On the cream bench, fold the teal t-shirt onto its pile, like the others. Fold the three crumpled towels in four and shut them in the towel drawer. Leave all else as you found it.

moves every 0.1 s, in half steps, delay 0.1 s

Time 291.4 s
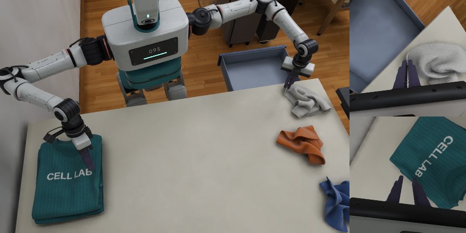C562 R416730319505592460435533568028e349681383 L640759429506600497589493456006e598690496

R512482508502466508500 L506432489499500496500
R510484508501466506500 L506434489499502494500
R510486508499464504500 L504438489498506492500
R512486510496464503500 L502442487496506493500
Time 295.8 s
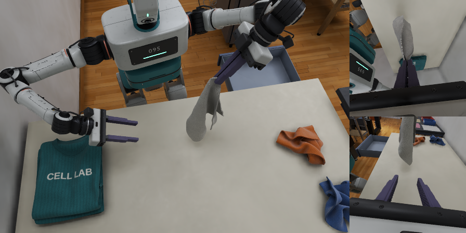C562 R462720350585551514515502401058e346688387 L526657362443581487520499402003e576650427

R505502503 L471498486502506508500
R502500502500500498503
hold
hold
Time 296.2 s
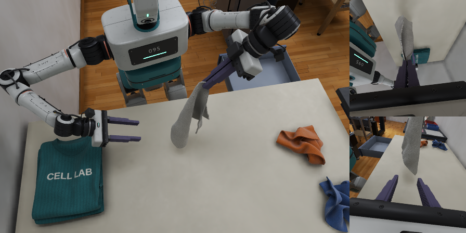C562 R463720350586550515517500401058e346688387 L522656360440579489517500401003e574650424

L500500500
hold
hold
hold
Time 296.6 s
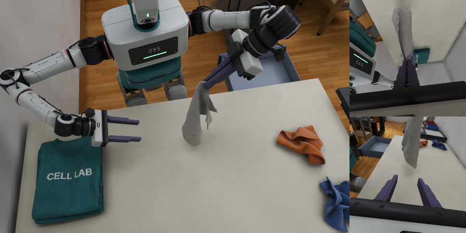C562 R463720350585550514517500401061e346688387 L522656360440579489517500401003e574650424

hold
hold
hold
hold
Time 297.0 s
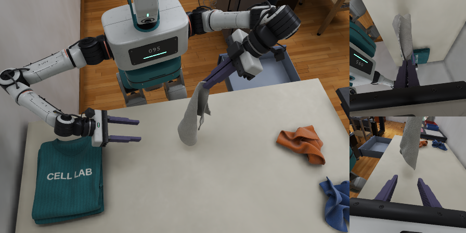C562 R463720350585550514517500401061e346688387 L522656360440579489517500401003e574650424

hold
hold
hold
hold
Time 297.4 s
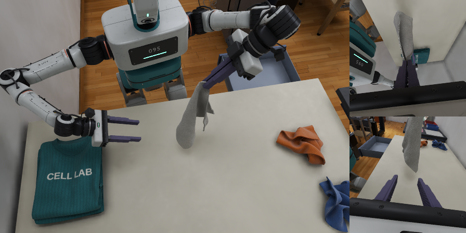C562 R463720350585550514517500401061e346688387 L522656360440579489517500401003e574650424

hold
hold
hold
hold
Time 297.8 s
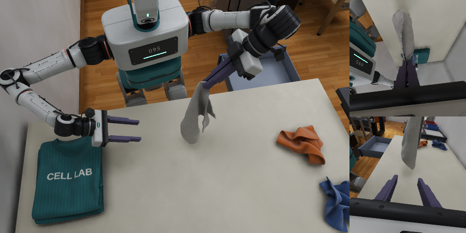C562 R463720350585550514517500401061e346688387 L522656360440579489517500401003e574650424

hold
hold
hold
hold
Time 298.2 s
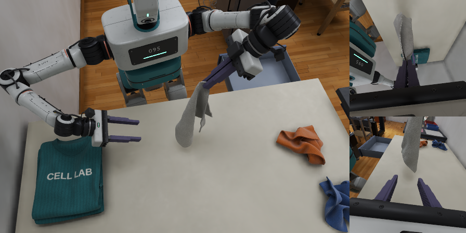C562 R463720350585550514517500401061e346688387 L522656360440579489517500401003e574650424

hold
hold
hold
hold
